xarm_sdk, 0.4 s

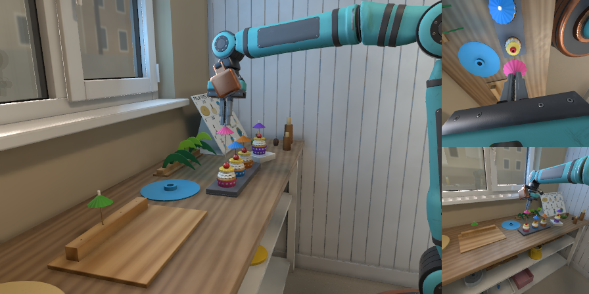R 668 104 223, -7 21 -98, -95 -32 0, 5. Camera 87 903 373, 58 -78 -23, -80 -60 -2
arm.set_servo_cartesian([668.5, 104.2, 222.7, -179.9, 12.7, -71.0])
arm.set_gripper_position(38)

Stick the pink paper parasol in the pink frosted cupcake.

arm.set_servo_cartesian([670.2, 98.3, 209.9, -179.6, 12.4, -71.0])
arm.set_gripper_position(48)
